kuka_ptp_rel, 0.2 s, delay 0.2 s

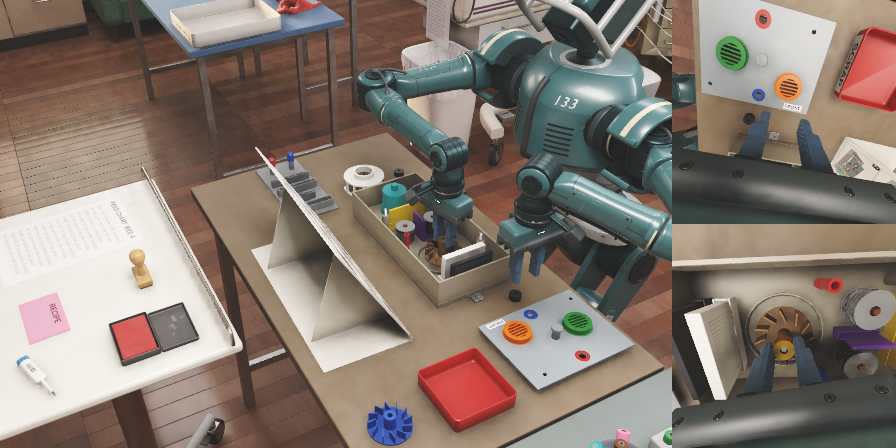R joints 87 17 -93 110 -94 87 -97, 353 3 72, 1 0 -100, 19 -98 0, 24. L joints 85 66 -73 128 -84 101 -28, 349 257 160, 0 0 -100, 100 0 0, 34. Torso joints 388. Base. Camera 1068 1013 1008, -34 -74 -59, -90 44 -4

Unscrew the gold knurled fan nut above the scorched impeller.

R: PTP_REL {A1 0.16, A2 -0.07, A3 -0.14, A4 -0.07, A5 0.17, A6 -0.10, A7 -11.29}
R: GRIP(33.8)
